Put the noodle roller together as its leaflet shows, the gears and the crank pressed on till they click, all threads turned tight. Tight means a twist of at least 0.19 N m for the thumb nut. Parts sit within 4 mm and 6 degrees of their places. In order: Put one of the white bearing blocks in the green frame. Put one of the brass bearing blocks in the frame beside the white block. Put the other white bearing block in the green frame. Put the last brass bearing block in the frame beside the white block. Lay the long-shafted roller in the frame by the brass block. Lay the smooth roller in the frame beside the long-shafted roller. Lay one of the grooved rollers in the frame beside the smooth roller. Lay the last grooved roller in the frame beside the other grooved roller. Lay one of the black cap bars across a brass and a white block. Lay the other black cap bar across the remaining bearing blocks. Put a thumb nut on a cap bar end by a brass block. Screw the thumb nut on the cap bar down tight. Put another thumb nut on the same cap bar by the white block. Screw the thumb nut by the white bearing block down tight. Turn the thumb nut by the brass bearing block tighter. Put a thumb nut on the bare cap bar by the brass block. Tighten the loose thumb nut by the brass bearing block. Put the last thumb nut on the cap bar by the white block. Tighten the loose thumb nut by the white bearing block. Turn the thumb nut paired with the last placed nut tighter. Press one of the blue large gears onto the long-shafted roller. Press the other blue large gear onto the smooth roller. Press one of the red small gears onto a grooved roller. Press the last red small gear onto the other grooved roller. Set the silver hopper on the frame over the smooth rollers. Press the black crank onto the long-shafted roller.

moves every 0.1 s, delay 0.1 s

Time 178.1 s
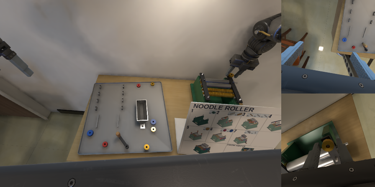C556 R633635374500600500598500478037e623546316 L393573319500600500599500489110e362498266 E497556

R501500499500442500500e501497499
R500499500500441500500
R500500499500442500500e499499500
R500499500500441500500e501501500
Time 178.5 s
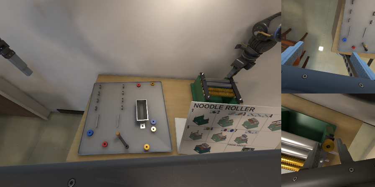C556 R633634373500600500583500556037e622544316 L393572319500600500599500489110e362497265 E497556

R500500500500442500500
R500501500500442500500e501501500
R500500500500442500500
R500500500500448500500e501501500
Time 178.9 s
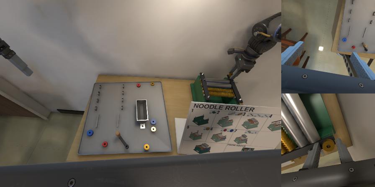C556 R633634374500600500516500599037e622544316 L393573319500600500599500489110e362497265 E497556

R500499500500457500475
R500500500500475500500
R500500500500490500500
hold
